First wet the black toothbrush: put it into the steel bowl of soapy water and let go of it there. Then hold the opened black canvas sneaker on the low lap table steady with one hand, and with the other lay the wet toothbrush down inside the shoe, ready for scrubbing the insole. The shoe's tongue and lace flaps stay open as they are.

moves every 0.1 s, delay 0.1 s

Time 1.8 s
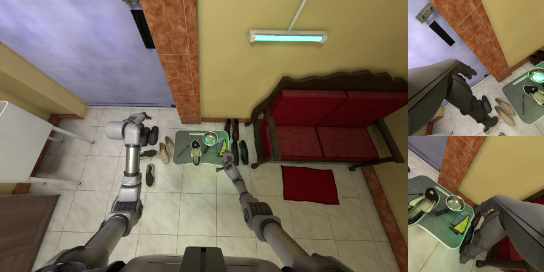C569 R535762305500600500503500600096t515488623i526605624m505606625r484606622l460602603e549654229 L417676334500600500497500400096t515512623i526395624m505394625r484394622l460398603e423652233

hold
Rm500498500
Rm500481499r501490501l500498501
Rm500456485r504458494l505476507
Rm500445462r505437467l511447495
Ri500499500m500459456r503449447l512440467
Rm500483469r501478457l507462454
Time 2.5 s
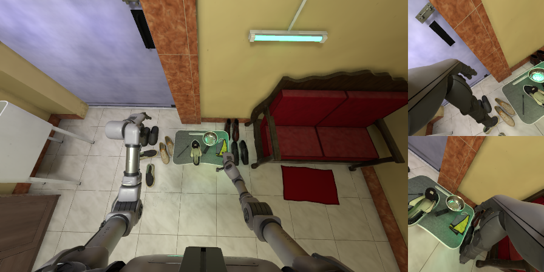C569 R535762305500600500503500600076t515488623i526605624m505552599r489550602l469560606e549654229 L417676334500600500497500400096t515512623i526395624m505394625r484394622l460398603e423652233

Rm500496487r500496479l501490466
Ri500501500m500499494r500499493l499502485
Rm500500496r500501495l500501494
Rm500500497r500501497l500500496
Lr501511501l500502501
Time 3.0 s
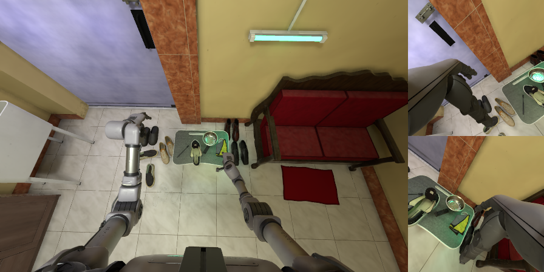C569 R535762305500600500503500600072t515488623i526605624m505544575r489540566l473538560e549654229 L417676334500600500497500400096t515512623i526395624m505394625r484394622l460398603e423652233

Lr504542494l505524507
Lr505563467l511553495
Lr503550447l512560467
Lr501522458l507538454
Lr500504480l501510466
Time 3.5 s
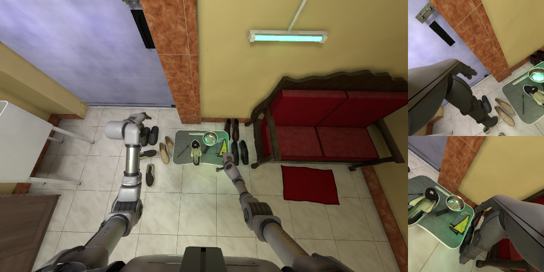C569 R535762305500600500503500600072t515488623i526605625m505544574r489540566l473538559e549654229 L417676334500600500497500400096t515512623i526395624m505394625r489460580l473460586e423652233

Lr500501493l499498485
Lr500500495l500499494
Lr500499496l500500496 B500500503
B501501512
B501502524
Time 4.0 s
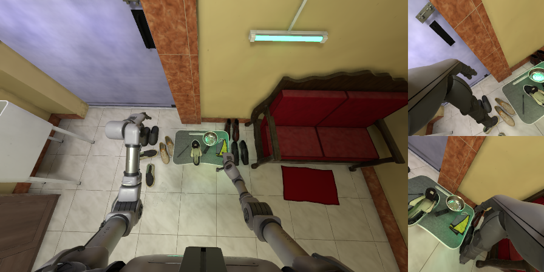C569 R536762305500600500503500600072t515488623i526605625m505544574r489540566l473538559e549654229 L417676334501600500497500400096t515512623i526395624m505394625r489460566l473462560e423652233

B502502537
B503503548
B504503558
B504504566
B504505573
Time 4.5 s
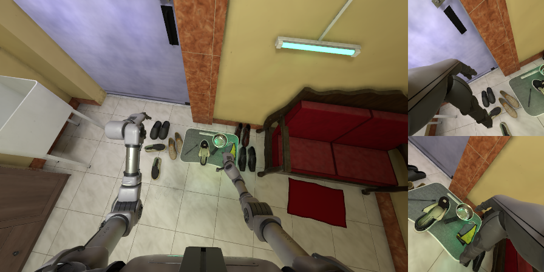C569 R535762305500600500503500600072t515488623i526605625m505544574r489540566l473538559e550654228 L417676334501600500497500400096t515512623i526395624m505394625r489460566l473462559e424652234

B504505578
B504505582
B504505584
B505505581
B505505578
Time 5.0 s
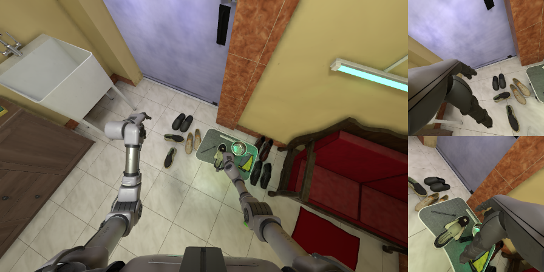C569 R535762305500600500503500600072t515488623i526605625m505544574r489540566l473538559e549654229 L417676334501600500497500400096t515512623i526395624m505394625r489460566l473462559e423652233

B504505572
B503504565
B503503557
B503503549
B502502537
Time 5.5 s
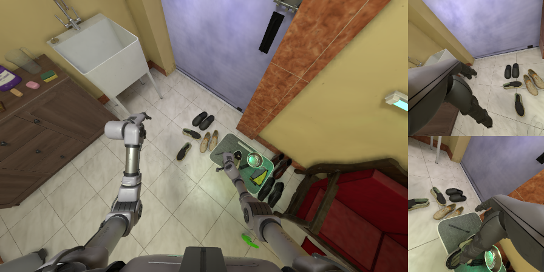C569 R535762304500600500503500600072t515488623i526605625m505544574r489540566l473538559e550654228 L417676334501600500497500400096t515512623i526395624m505394625r489460566l473462559e424652234

B502502525
B501501513
hold
hold
hold
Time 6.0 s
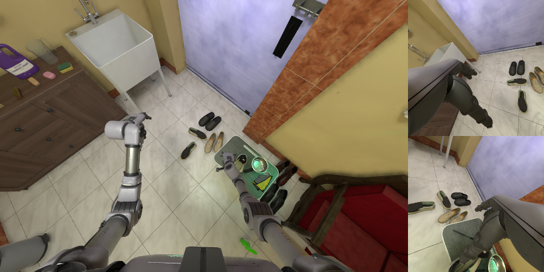C569 R535762305500600500503500600072t515488623i526605625m505544574r489540566l473538559e549654229 L417676334501600500497500400096t515512623i526395624m505394625r489460566l473462559e423652233

hold
hold
hold
R502497504501500499500
R505492511503501498500
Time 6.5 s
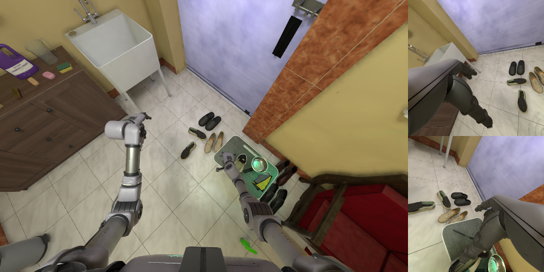C569 R536761305500600500503500600072t515488623i526605625m505544574r489540566l473538559e549654229 L417676334500600500497500400096t515512623i526395624m505394625r489460566l473462559e423652233

R509485521506503497500
R515477530509504496500
R521469538511506494500
R528462542512507493500
R532455543513509492500
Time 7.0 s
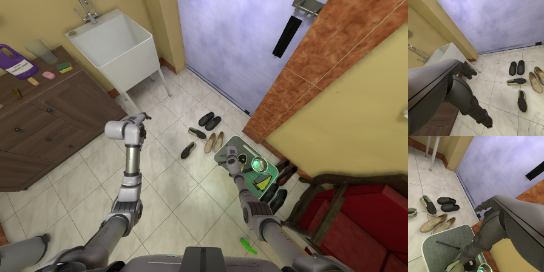C569 R543751319508599513509486599072t515488623i526605625m505544574r489540566l473538559e548653229 L417676334501600500497500400096t515512623i526395624m505394625r489460566l473462559e423652233

R537451539512511491500
R541447535510514490500
R542448528507515491500
R541451521504515493500
R538455513501514496500
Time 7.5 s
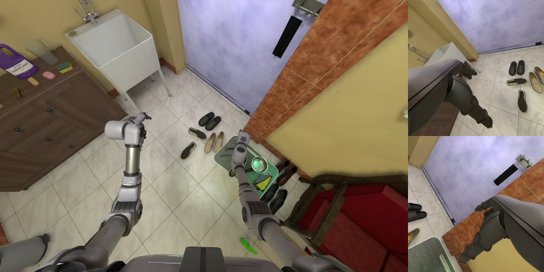C569 R564726337526593526526468591072t515488623i526605625m505544574r489540566l473538559e547653230 L417676334501600500497500400096t515512623i526395624m505394625r489460566l473462559e423652233

R532461506497513499500
R524467500494510501500
R513474497492506504500
R504479495490502507500
R495483495490498509500
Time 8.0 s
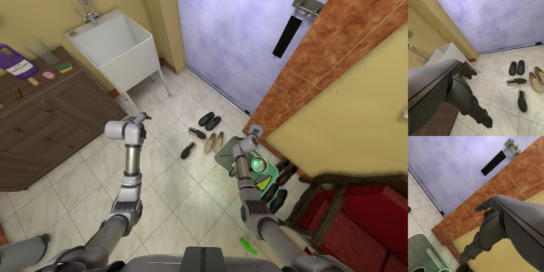C569 R576708338525596512542478588072t515488623i526605625m505544574r489540566l473538559e546653231 L417676334501600500497500400096t515512623i526395624m505394625r489460566l473462559e423652233

R488484496491494510500
R483486497492492511500
R480487498493490510500
R480488499495489509500
R481489499497489508500
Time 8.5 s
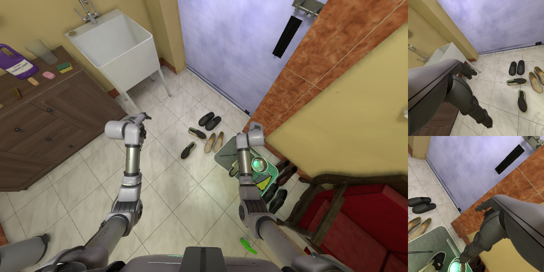C569 R568701336509600502532495595072t515488623i526605625m505544574r489540566l473538559e544653232 L417676334501600500497500400096t515512623i526395624m505394625r489460566l473462559e423652233

R484490499498490506500
R488493500499493504500
R493496500499496503500
hold
hold
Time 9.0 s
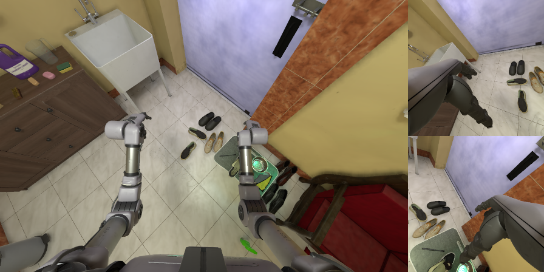C569 R562698336500600500520500598072t515488623i526605625m505544574r489540566l473538559e544652232 L417676334500600500497500400096t515512623i526395624m505394625r489460566l473462559e423652233

R500500500500500500500
hold
R500502500t500502501i500498501
R500511500t500505501i499495501
R500517500t500508501i499492501
R500514500t500511501i499490500
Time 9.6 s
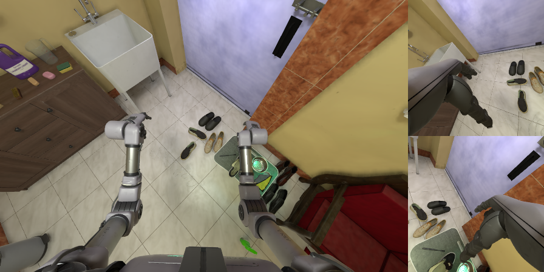C569 R561700336500600500520500598067t515490624i525601626m505544574r489540566l473538559e544652232 L417676334500600500497500400096t515512623i526395624m505394625r489460566l473462559e423652233

Rt500512501i499490500
Ri499490495
Ri499490491
Rt500501496i500490487
R500501499t500504492i499491489 L500501500
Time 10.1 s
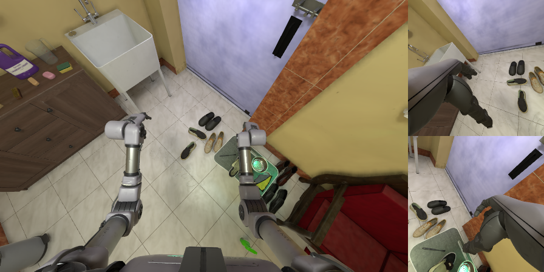C569 R562703336500600500520500598043t515504625i524581617m505544574r489540566l473538559e544652232 L417676334500600500497500400096t515512623i526395624m505394625r489460566l473462559e423652233

R500503500t500508488i499491493 L500503500
R500506500t500509486i499490497e500506500 L500506500e500506500
R500509500t500510490i499494499e500511500 L500510500e500511500
R500513500t500510495i500495500e500516499 L500513500e500515501
R500515500t500510499e500517500 L500515500e500517500
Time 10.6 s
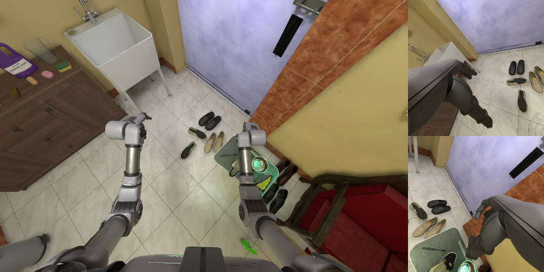C569 R562703335500600500520500598023t515519609i523569610m505544574r489540566l473538559e544652232 L417676334500600500497500400096t515512623i526395624m505394625r489460566l473462559e424652233

R500519500t500501499i500496499m500500499r500500499e500520500 L500519500e500520500
R500522500t500498500i500499500m500500499e500522500 L500522500e500522500
R500526500t500501500m500499500e500523500 L500526500e500523499
R500528500t500504500m500500501e501522500 L500528500e501523498
R500525500t500502500r500500501e501522500 L500525500e500522499
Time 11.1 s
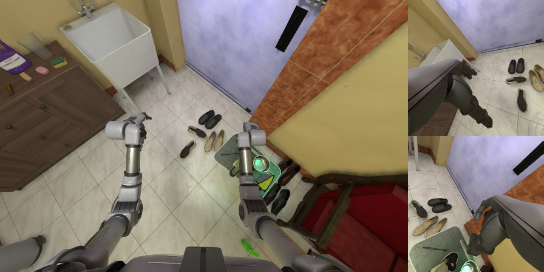C569 R562704336500600500520500598017t516523608i523567610m505543574r489540566l473538559e544652232 L417677334501600500497500400096t515512623i526395624m505394625r489460566l473462559e424652233

R500523500t500502499i500497499m500500499r500500499e500522499 L500523500e500522499
R500521500t500502500i500501500m500500499r500500501e500522499 L500521500e500522500
R500522500i500501500e500522500 L500521500e500522500
R500522500m500500501r500500501e500522500 L500521500e500522500
R500522500e500522500 L500522500e500522500
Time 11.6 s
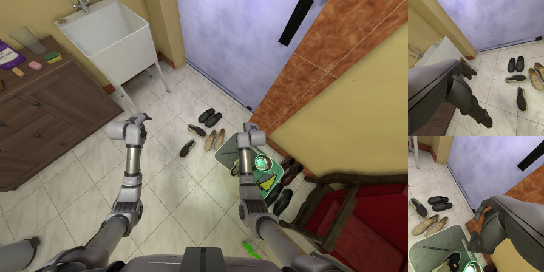C569 R562704336500600500520500598014t516526608i523567609m505543574r489540566l473538559e544651232 L417677334500600500497500400096t515512623i526395624m505394625r489460566l473462559e424651233

R500522500e500522500 L500523500e500522500
R500522500e500522499 L500522500e500522500
R500523500e500522499 L500523500e500522500
R500521500e500521500 L500521500e500521500
R500521500e500521500 L500521500e500521500
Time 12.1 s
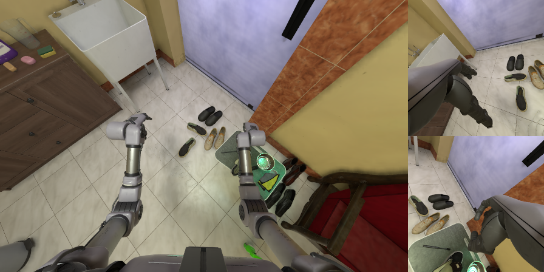C569 R562705336500600500520500598014t516526608i523567609m505543575r489540566l473538559e544652232 L417678334500600500497500400096t515512623i526395624m505394625r489460566l473462559e424652233

R500521500e500522499 L500521500e500522500
R500520500e500522499 L500520500e500522500
R500522500e500522499 L500522500e500522500
R500523500e500522500 L500522500e500522500
R500522500e500522500 L500522500e500522500
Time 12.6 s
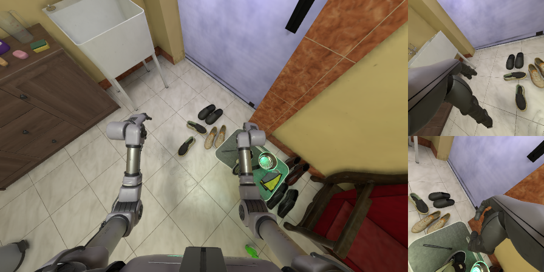C569 R562704336500600500520500598014t516526608i523567609m505543575r489540566l473538559e544651232 L417677334500600500497500400096t515512623i526395624m505394625r489460566l473462559e424651233

R500521500e500522500 L500521500e500522500
R500521500e500522500 L500521500e500522500
R500522500e500522500 L500522500e500522500
R500522500e500522499 L500523500e500522500
R500522500e500522500 L500522500e500522500
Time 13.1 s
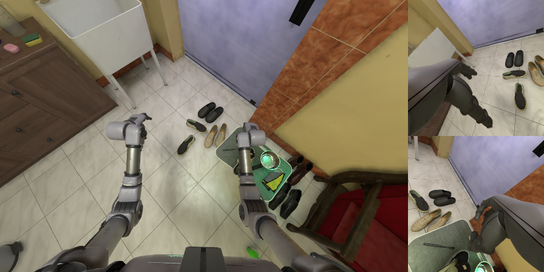C569 R562704336500600500520500598014t516526608i523567609m505543575r489540566l473538559e544652232 L417677334500600500497500400096t515512623i526395624m505394625r489460566l473462559e424652233

R500522500e500522500 L500522500e500522500
R500522500e500522500 L500521500e500522500
R500521500e500522499 L500521500e500521500
R500522500e500522499 L500522500e500521500
R500523500e500522500 L500523500e500522500
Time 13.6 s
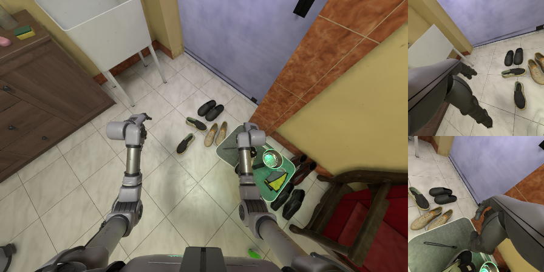C569 R562704336500600500520500598014t516526608i523567609m505543575r489540566l473538559e544651232 L417677334500600500497500400096t515512623i526395624m505394625r489460566l473462559e424651233

R500522500e500522500 L500522500e500522500
R500521500e500522500 L500521500e500522500
R500522500e500522500 L500522500e500522500
R500523500e500523499 L500523500e500522500
R500522500e500522499 L500522500e500522500
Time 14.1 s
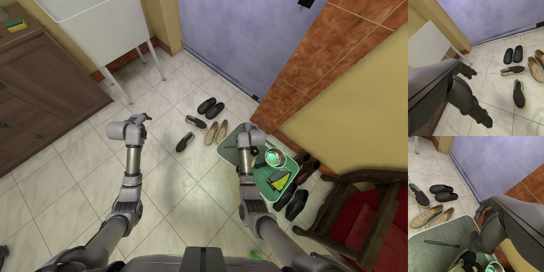C569 R562704336500600500520500598014t516526608i523567609m505543575r489540566l473538559e544651232 L417677334500600500497500400096t515512623i526395624m505394625r489460566l473462559e424651233

R500521500e500522500 L500521500e500522500
R500522500e500523500 L500522500e500523500
R500522500e500523500 L500522500e500523500
R500521500e500522499 L500521500e500522500
R500518500e500521500 L500518500e499521501
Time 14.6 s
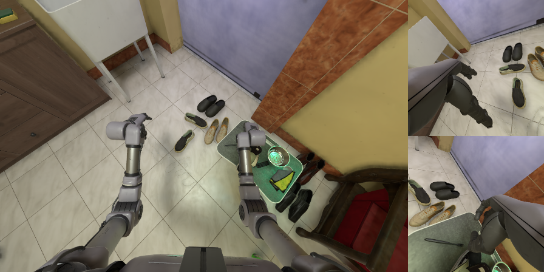C569 R562704336500600500520500598014t516526608i523567609m505543575r489540566l473538559e544651232 L417677334500600500497500400096t515512623i526395624m505394625r489460566l473462559e424651233

R500514500e499520500 L500514500e499519501
R500511500e500515500 L500511500e499515501
R500508500e500509500 L500508500e500509500
Re500503500 L500504500e500503500
hold
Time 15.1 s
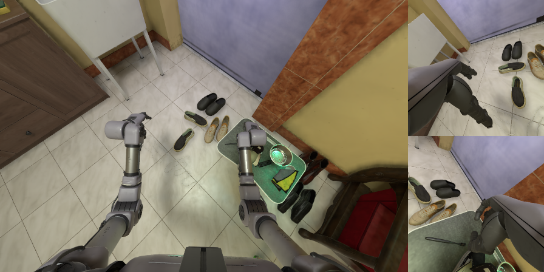C569 R562702335500600500520500598014t516526608i523567609m505543575r489540566l473538559e544652232 L417675334500600500497500400096t515512623i526395624m505394625r489460566l473462559e423652233

hold
R500502500
R500505500e500505500 L500505500e500505500
R500511500e500511500 L500512500e500511500
R500518500e500518500 L500519500e500518500
R500524500e500521500 L500524500e500522499
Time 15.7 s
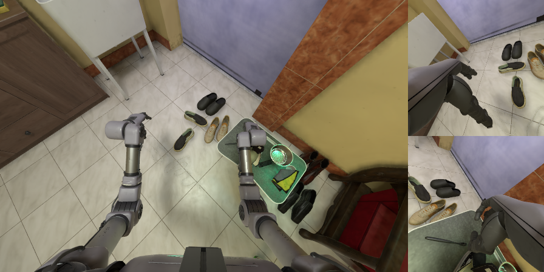C569 R562703336500600500520500598014t516526608i523567609m505543575r489540566l473538559e544653232 L417676334500600500497500400096t515512623i526395624m505394625r489460566l473462559e424653233

R500528500e500523500 L500528499e501524498
R500526500e500523500 L500526499e500523499
R500524500e500523500 L500524500e500523499
R500522500e500522499 L500522501e500522500
R500522500e500522499 L500521501e500522500
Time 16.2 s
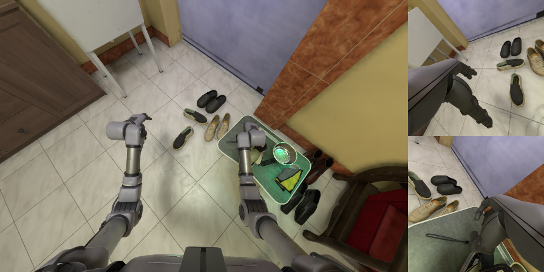C569 R562704336500600500520500598014t516526608i523567609m505543575r489540566l473538559e544652232 L417677334501600500497500400096t515512623i526395624m505394625r489460566l473462559e424652233

R500522500e500522500 L500521500e500522500
R500522500e500522500 L500522500e500522500
R500522500e500522500 L500523500e500522500
R500522500e500522500 L500522500e500522500
R500520500e500522499 L500519500e500522500
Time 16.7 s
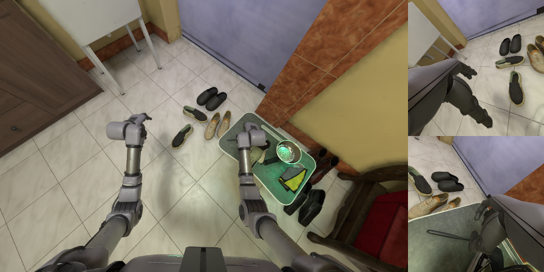C569 R562704336500600500520500598014t516526608i523567609m505543575r489540566l473538559e544652232 L417677334500600500497500400096t515512623i526395624m505394625r489460566l473462559e424652233

R500514500e499521499 L500514500e499520501
R500508500e499513499 L500508500e499513501
hold
hold
hold
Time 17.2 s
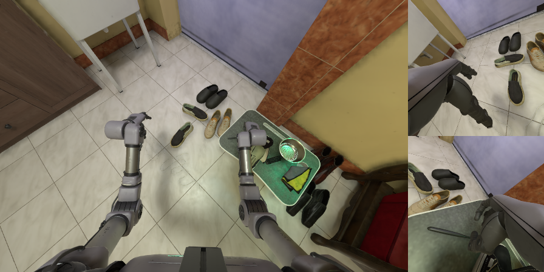C569 R562702336500600500520500598014t516526608i523567609m505543575r489540566l473538559e544652232 L417675334500600500497500400096t515512623i526395624m505394625r489460566l473462559e423652233

hold
R499506499
R497514499500501500500
R496523498500502500500
R496531498500502500500
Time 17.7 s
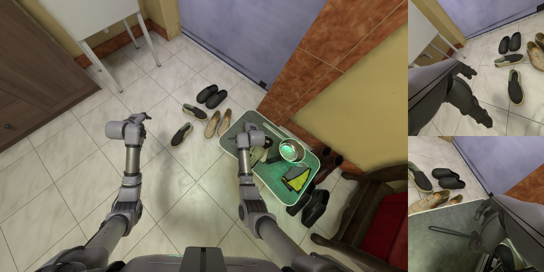C569 R561706335500600500521500598014t516526608i523567609m505543575r489540566l473538559e544652232 L417676334500600500497500400096t515512623i526395624m505394625r489460566l473462559e423652233

R497532498
R498530499500501500500
R499521500
R500514500
hold
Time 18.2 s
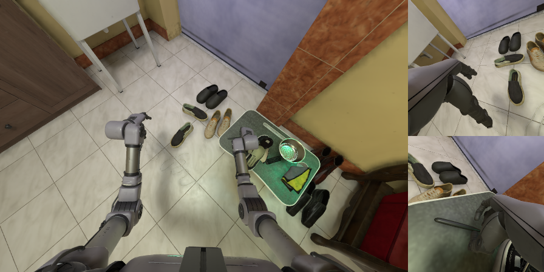C569 R560720335500600499523501597014t516526608i523567609m505543575r489540566l473538559e544652234 L417676334500600500497500400096t515512623i526395624m505394625r489460566l473462559e424652233

R500502500
hold
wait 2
R500501500
R500502500
R500503501
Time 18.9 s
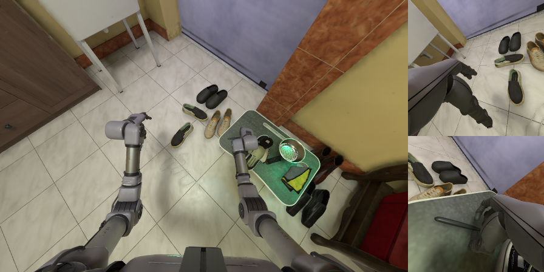C569 R560721335500600500523500597014t516526608i523567609m505543575r489540566l473538559e544652234 L417676334500600500497500400096t515512623i526395624m505394625r489460566l473462559e424652233

R501504501501500500500
R501505500
R500506499
R500506499
R500506500
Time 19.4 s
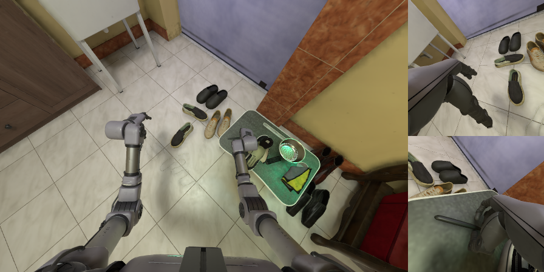C569 R560723335500600500523500597014t516526608i523567609m505543575r489540566l473538559e544652234 L417676334500600500497500400096t515512623i526395624m505394625r489460566l473462559e424652233

R500506501
R500505501
R500505500
R500500499
Rt500500501i500501501
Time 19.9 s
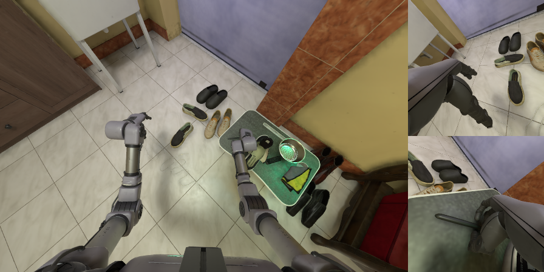C569 R560725335500600501523499597014t516526607i523566609m505543575r489540566l473538559e545652235 L417676334500600500497500400096t515512623i526395624m505394625r489460566l473462559e423652233

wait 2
R500500500
hold
Rt500503500i500497500
Rt500505500i500495500
hold
Ri500495500
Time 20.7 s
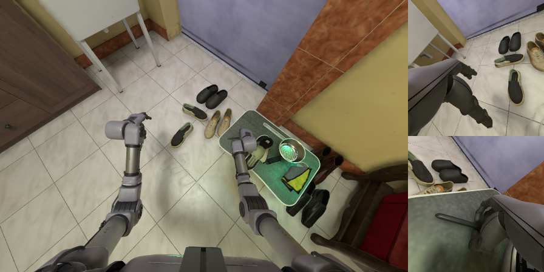C569 R560725335500600500523500597008t516530608i522563609m505543575r489540566l473538559e545652235 L417676334500600500497500400096t515512623i526395624m505394625r489460566l473462559e424652233

Ri500495500
Rt500501500i500495500
Rt500502500i500495500
Rt500503500i500495500
Rt500504500i500495500
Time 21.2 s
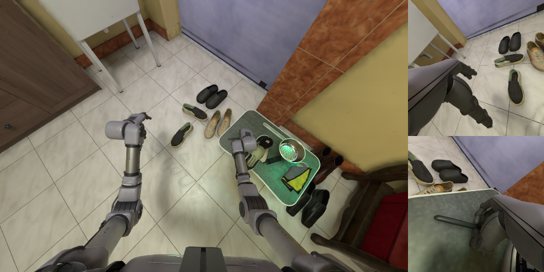C569 R560725335500600501523500597003t516532608i522556610m505543575r489540566l473538559e545652235 L417676334500600500497500400096t515512623i526395624m505394625r489460566l473462559e424652233

Rt500500499i500499499
Rt501503498i500497497m500500498r500500498l500500499
Rt501504498i500496497m500500497r500500497l500500497
R500499500m500500497r500500497
R500497500t500505499m500500497r500500497l500500498
